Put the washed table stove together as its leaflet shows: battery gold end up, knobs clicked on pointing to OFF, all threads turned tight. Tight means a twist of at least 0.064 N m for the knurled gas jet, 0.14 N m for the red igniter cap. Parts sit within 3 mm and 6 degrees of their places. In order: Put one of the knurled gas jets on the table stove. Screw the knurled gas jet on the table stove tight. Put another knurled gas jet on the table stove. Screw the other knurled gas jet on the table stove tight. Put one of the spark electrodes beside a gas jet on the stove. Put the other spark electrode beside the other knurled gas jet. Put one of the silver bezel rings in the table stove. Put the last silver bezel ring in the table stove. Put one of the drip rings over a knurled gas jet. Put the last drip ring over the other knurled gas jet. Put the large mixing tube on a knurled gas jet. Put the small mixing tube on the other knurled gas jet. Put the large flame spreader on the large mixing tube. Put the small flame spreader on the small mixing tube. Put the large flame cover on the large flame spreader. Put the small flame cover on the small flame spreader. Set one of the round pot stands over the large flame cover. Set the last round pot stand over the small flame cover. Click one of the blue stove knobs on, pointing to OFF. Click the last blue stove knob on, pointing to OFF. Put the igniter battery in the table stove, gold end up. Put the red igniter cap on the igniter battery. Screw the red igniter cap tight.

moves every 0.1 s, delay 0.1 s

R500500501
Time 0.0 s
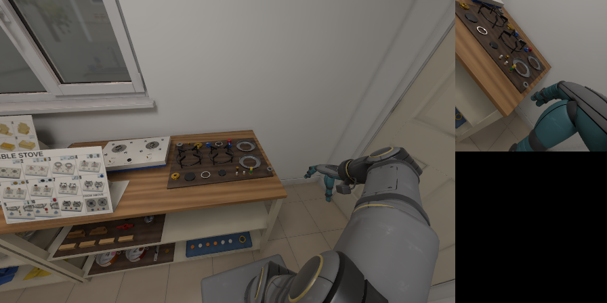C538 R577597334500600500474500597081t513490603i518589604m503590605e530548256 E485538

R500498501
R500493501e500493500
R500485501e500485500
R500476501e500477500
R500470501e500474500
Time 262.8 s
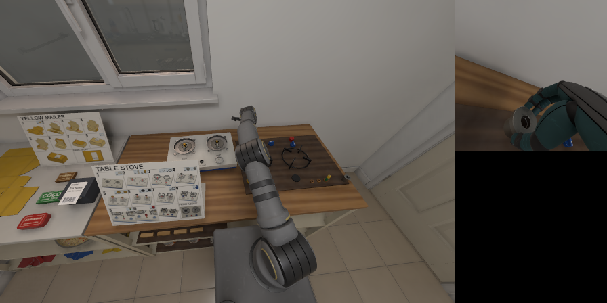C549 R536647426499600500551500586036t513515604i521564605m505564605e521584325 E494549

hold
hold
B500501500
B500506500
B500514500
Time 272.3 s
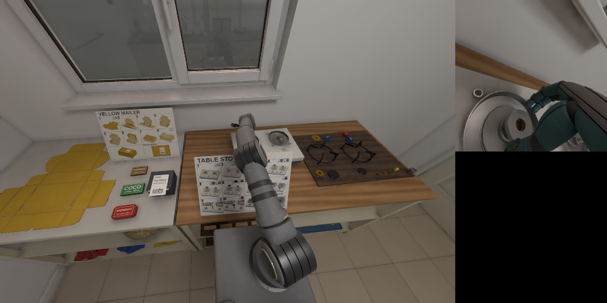C549 R536656425500600500550500586054t513506605i520572605m506572606e520587326 E494549

R556489491t500507500i500497500m500497499
R563495490t501515498i499492500m500492499
R566499489t500499500i500499500m500499500
R566500489
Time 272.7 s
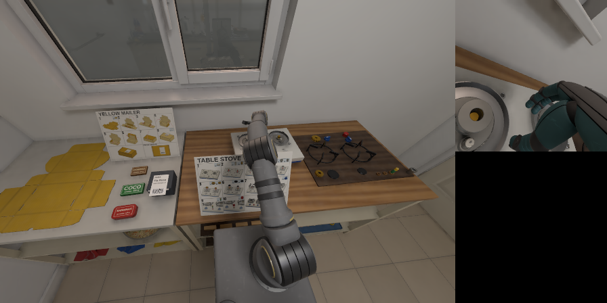C549 R553651423500600500551500586041t513514604i520568605m506568605e528581325 E494549

R566500489
R564500489
R561499490t500499500
R552499491
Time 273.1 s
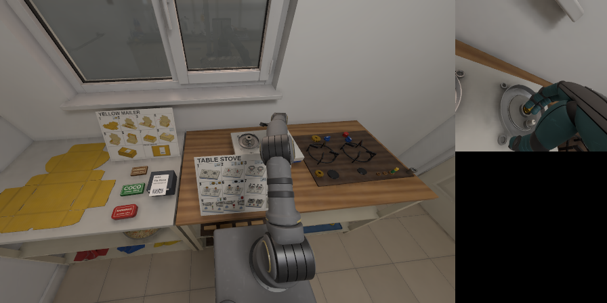C549 R575651419500600500551500586046t513510605i520568605m506568605e540579325 E494549

R539500493
R524500496
hold
hold
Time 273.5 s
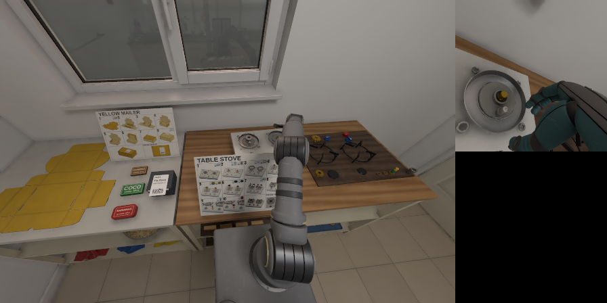C549 R589651417500600500551500586046t513510605i520569605m506568605e549579325 E494549

hold
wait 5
B500499500
B498495500
R500500500 B496488500
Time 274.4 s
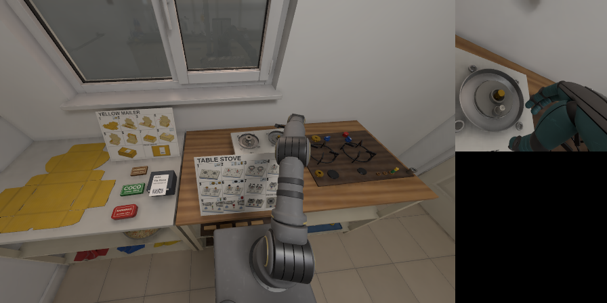C549 R590651417500600500551500586046t513510605i520569605m506568605e549579325 E494549

B493481500
B491475500
B489469500
B487463500
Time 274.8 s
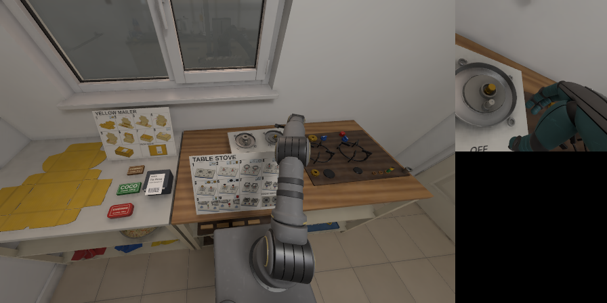C549 R590651416500600500551500586046t513510605i520569605m506568605e549579324 E494549

B485457500
B483452500
B481447500
B480442500
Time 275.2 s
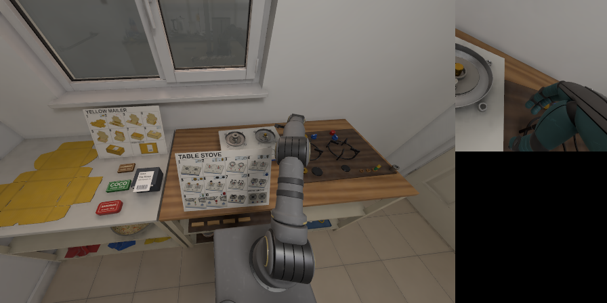C549 R590651417500600500551500586046t513510605i520569605m506568605e552579324 E494549

B478438500
B477434500
B476431500
B475429500
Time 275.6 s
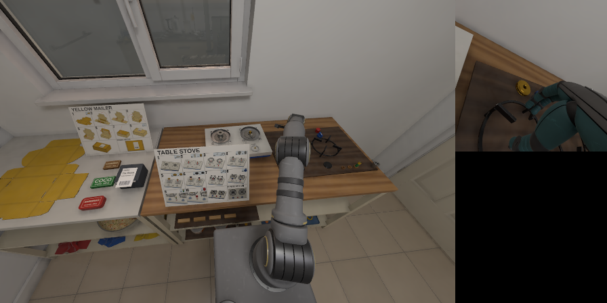C549 R590651417500600500551500586046t513510605i520569605m506568605e549579324 E494549

B474427499
B474425499
B474424500
B474424500
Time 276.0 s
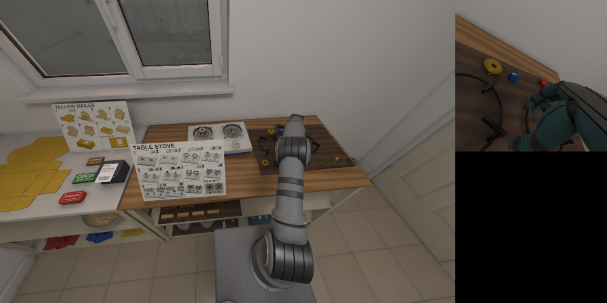C549 R590651417500600500551500586046t513510605i520569605m506568605e549579325 E494549

B474425500
B474426500
B474427500
B475429500
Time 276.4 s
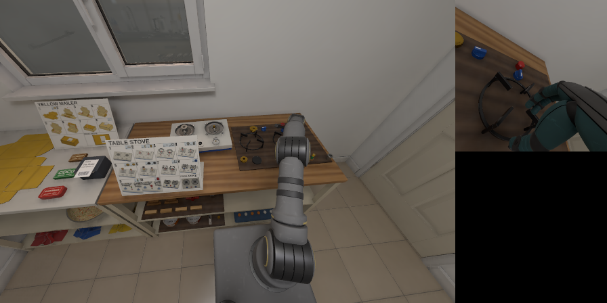C549 R590651417500600500551500586046t513510605i520569605m506568605e549579325 E494549

B476432500
B477436500
B479439500
B480443500
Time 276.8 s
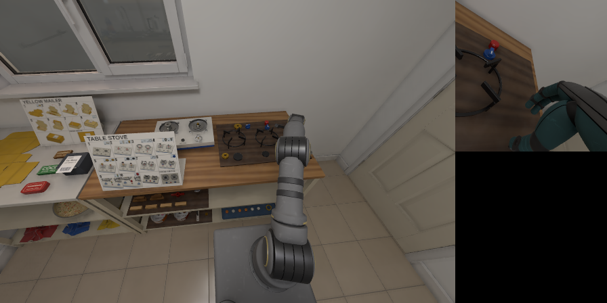C549 R590651417500600500551500586046t513510605i520569605m506568605e549579325 E494549

B482448500
B483454500
B486459500
B488464500
